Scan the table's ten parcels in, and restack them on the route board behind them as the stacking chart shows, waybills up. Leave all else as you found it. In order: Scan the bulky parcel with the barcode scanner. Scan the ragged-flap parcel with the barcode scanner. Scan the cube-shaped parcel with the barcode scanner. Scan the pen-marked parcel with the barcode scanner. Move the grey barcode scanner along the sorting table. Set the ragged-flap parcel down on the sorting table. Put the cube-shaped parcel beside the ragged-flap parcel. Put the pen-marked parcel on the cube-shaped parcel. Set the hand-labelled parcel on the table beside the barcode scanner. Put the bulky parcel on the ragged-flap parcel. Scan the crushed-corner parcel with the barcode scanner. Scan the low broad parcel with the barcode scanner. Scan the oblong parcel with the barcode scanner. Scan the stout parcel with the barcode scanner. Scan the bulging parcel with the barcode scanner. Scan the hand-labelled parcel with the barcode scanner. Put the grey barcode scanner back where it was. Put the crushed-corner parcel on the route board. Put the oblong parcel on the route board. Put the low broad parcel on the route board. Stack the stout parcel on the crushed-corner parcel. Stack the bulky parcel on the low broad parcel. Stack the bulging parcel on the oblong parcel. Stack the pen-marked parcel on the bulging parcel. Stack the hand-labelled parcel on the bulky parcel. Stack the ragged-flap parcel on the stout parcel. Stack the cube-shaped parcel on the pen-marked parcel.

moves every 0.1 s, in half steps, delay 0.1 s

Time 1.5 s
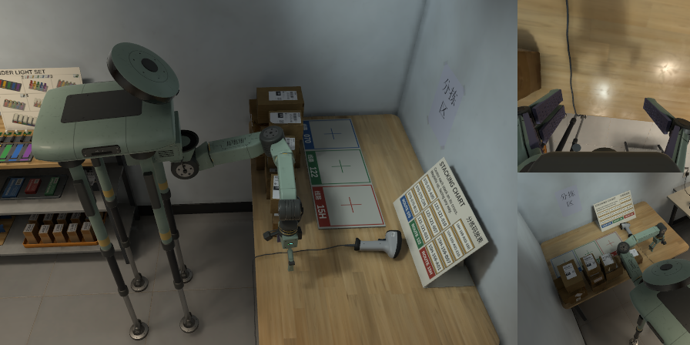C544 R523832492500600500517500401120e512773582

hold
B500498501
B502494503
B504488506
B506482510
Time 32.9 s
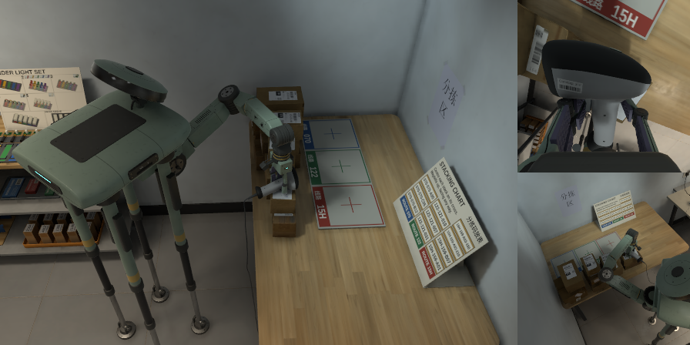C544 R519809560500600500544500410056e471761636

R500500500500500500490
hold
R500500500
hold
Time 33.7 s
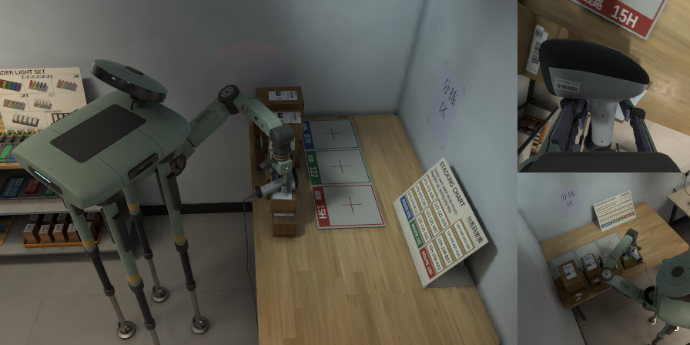C544 R519809560500600500544500410050e470761636

R500476500
R502452499500500500504
R513442499497492497500
R525448498491484493500
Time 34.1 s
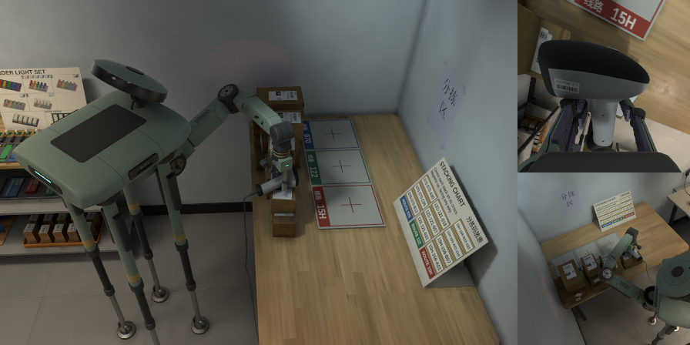C544 R519804560500600500544500410050e470759635

R537460499486478488500
R546472500483474486500
R548476501482472484500e498514512
R548478499482472484500e506528513
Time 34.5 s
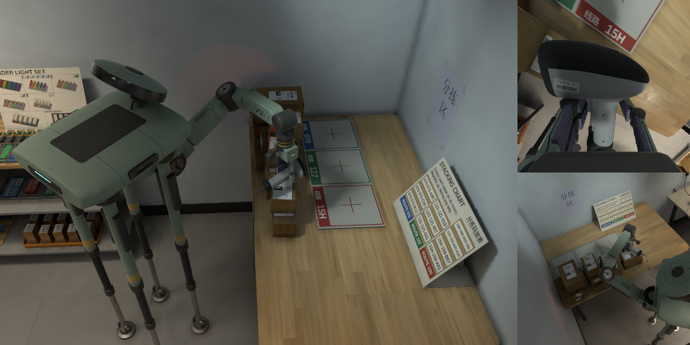C544 R528795560510599490559486420051e469758636

R549478497482472484500e504522509
R549480498482470484500
R548478499482470484500
R548478499482472484500
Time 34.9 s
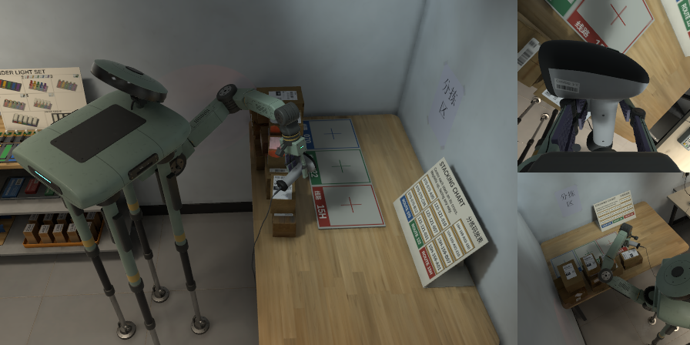C544 R538790560525595481572469438051e469761638

R548476501482472484500
R548476501482470484500
R548476499482470484500
R548476499482470484500
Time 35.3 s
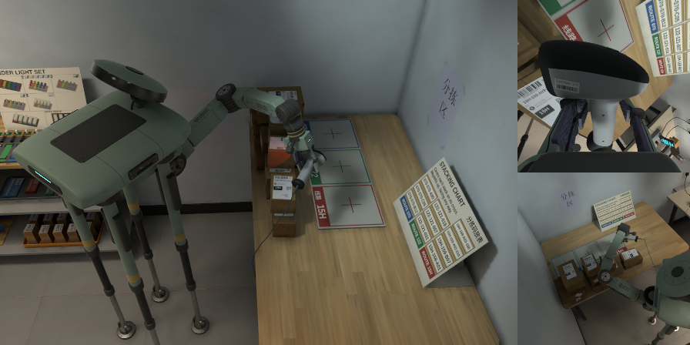C544 R547786560538589476578455456050e468761638

R548478501484472483500
R548478501484472483500
R546478500482472484500
R543478499483474486500e511512495
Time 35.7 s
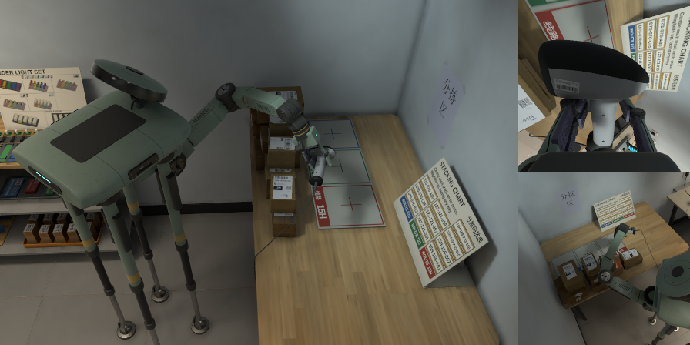C544 R558781560553581475579442480050e468760638

R537482499486478488500e515522496
R524488501490484491500e514518496
R513492501e506510499
Re502502499
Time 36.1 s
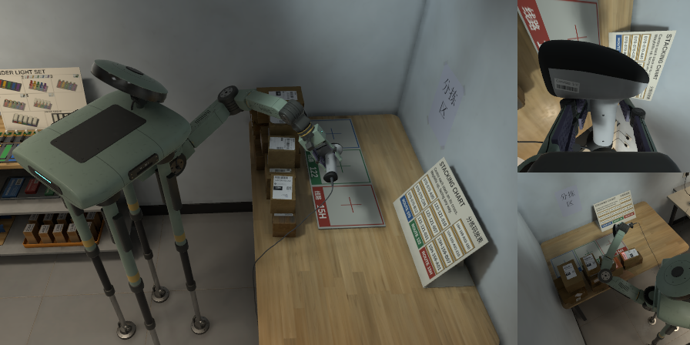C544 R566778559564573477575434499050e470764637

hold
R498500501500498500500
hold
hold
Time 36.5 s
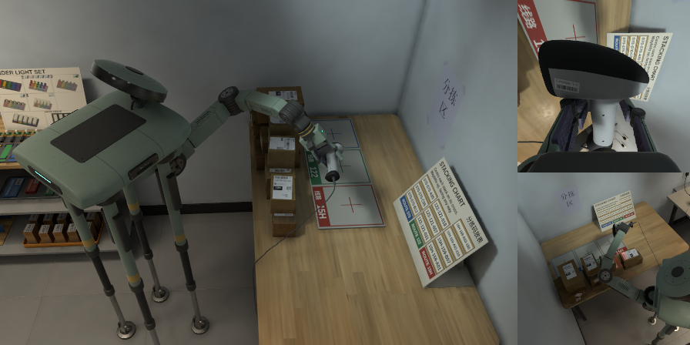C544 R566777560565573477575434501050e470764637

R494494485
R486488471
R480486463
R480486463
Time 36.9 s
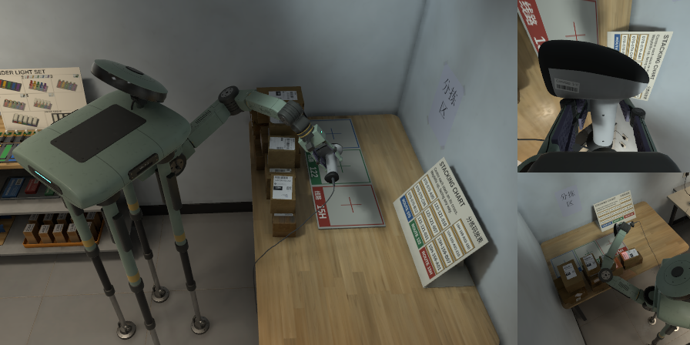C544 R565776557565573477575434501050e471762636

R481486465e513502486
R483488470e523518483
R492494482e516516491
hold
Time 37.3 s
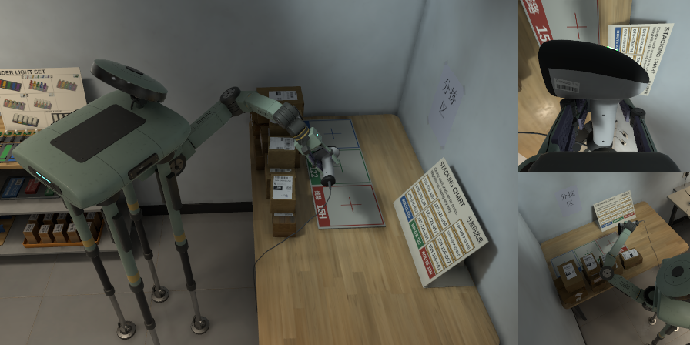C544 R561773549565573477575434501050e474763632

R500498500
hold
R499498498
R501498482504508500500
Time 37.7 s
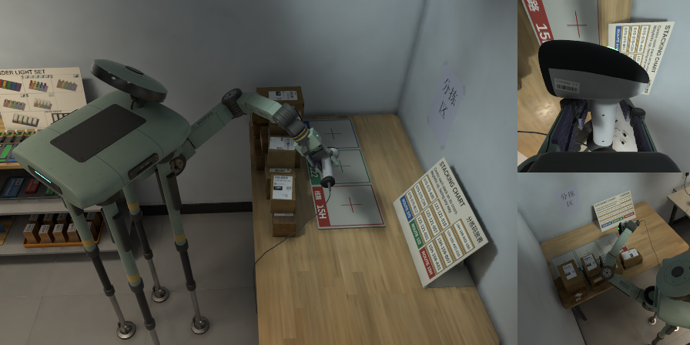C544 R561773548565573477575434501050e474763632

R504500463508516503500
R508500442514524507500
R509500429517530508500
R510500422517534508500
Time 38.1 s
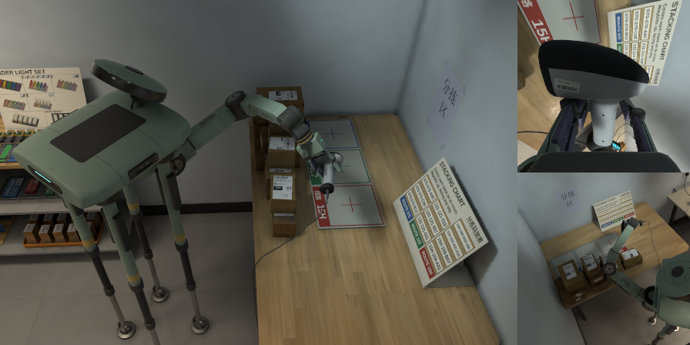C544 R562773537557578474576438482050e480761622

R511502424517534508500
R509512431517534508500
R506526443517534508500
R504542459517532508500
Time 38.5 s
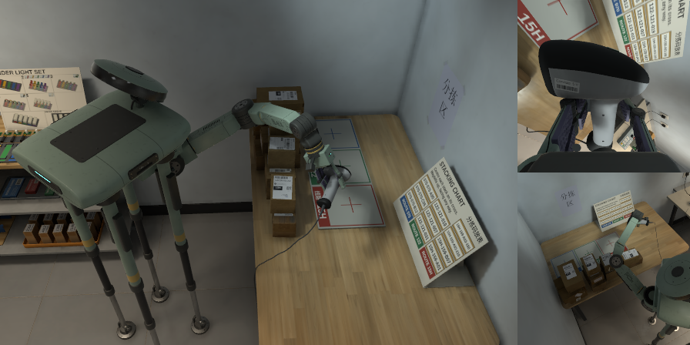C544 R564775523546584471573446458050e486760609

R504558470517534510500
R502568480517534510500
R500576485517534510500
R501576487517532508500
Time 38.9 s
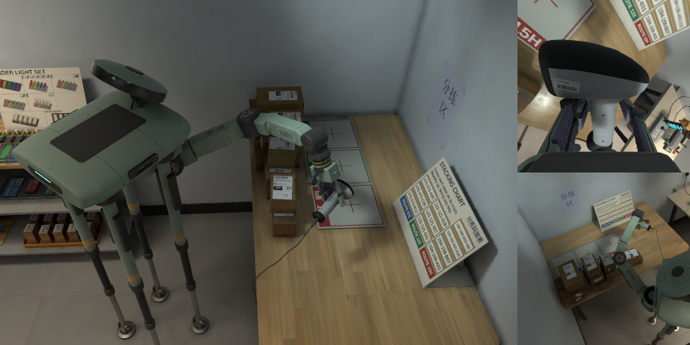C544 R564791517530591473561460431050e491767598

R501576487517532508500
R500578485519534509500
R501576487519534509500
R499574487517532508500
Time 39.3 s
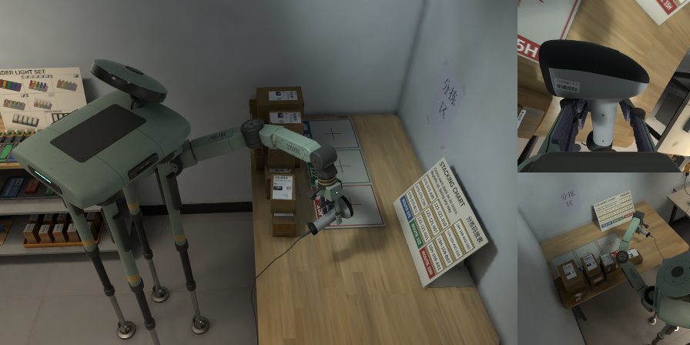C544 R565808514518596480543474414050e495773590

R501574487517532508500
R501576487519532509500
R501574487519532509500
R502576488517534508500
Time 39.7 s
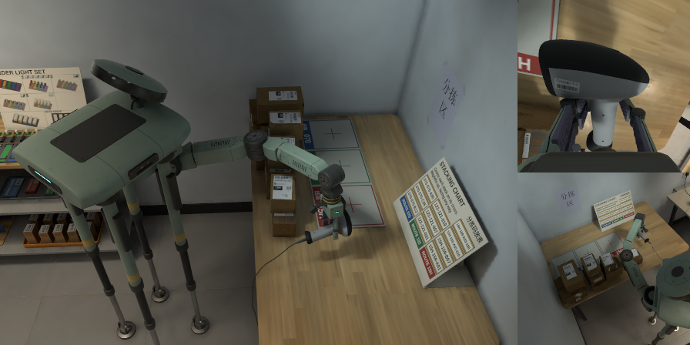C544 R565822511508599488525486404050e496778582

R502572488517532508500
R501562491514526507500
R501542491511520504500
R500524496507512501500
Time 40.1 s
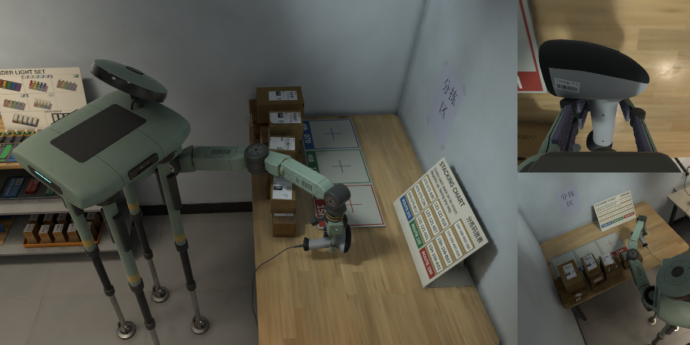C544 R565837509500600498503498400050e497785570

hold
hold
hold
hold
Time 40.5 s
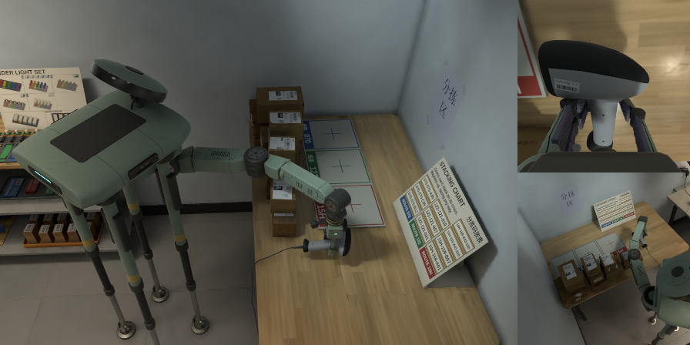C544 R565839509500600500500500400051e496786567

hold
R498524501500498500500
R497548499500496500500
R497556499
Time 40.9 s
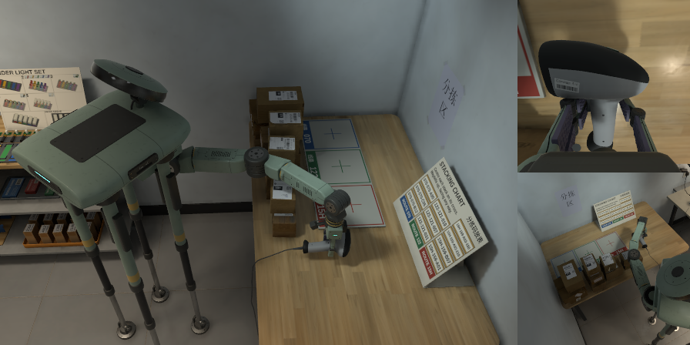C544 R565843509500600500501500400050e496787567

R496548500500498500500
R497534499
R500524500500498500500
hold
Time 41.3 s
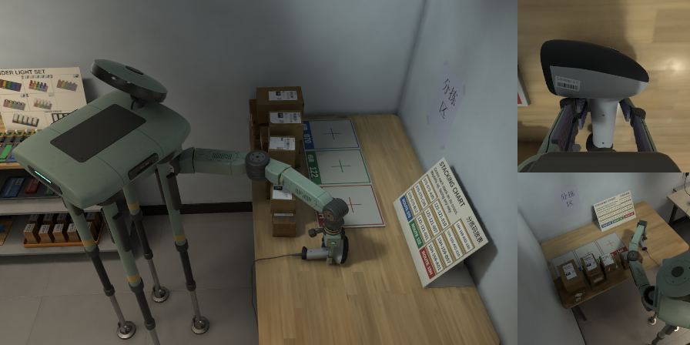C544 R564852509500600500503500400051e497792569

hold
R500504500500500500521
hold
hold
